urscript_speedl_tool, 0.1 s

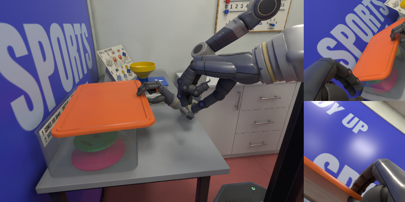R -54 259 641, -97 10 -21, -9 -99 -6, 1, tips 14 39 121, 17 55 122, 4 54 123, -10 42 56, -22 42 51. L 76 152 326, -42 88 20, 66 45 -60, 6, tips 15 -36 125, 24 -57 125, 6 -58 125, -10 -41 66, -22 -39 60. Base. Camera 435, -1 40 91, 100 3 0

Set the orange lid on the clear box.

speedl(in_tool([0.000, 0.000, 0.000, 0.00, 0.00, 0.00]), a=5) # right
rq_move(255) # right
set_thumb([-0.002, -0.020, 0.008]) # right
set_index([0.000, 0.000, 0.000]) # right
set_middle([0.000, 0.000, 0.000]) # right
set_ring([0.000, 0.000, 0.000]) # right
set_little([0.000, 0.000, 0.000]) # right
speedl(in_tool([0.000, 0.000, 0.000, 0.00, 0.00, 0.00]), a=5) # left
rq_move(240) # left
set_thumb([0.000, 0.000, 0.000]) # left
set_index([0.000, 0.000, 0.000]) # left
set_middle([0.000, 0.000, 0.000]) # left
set_ring([0.000, 0.000, 0.000]) # left
set_little([0.000, 0.000, 0.000]) # left
set_base([0.000, 0.000, 0.00])
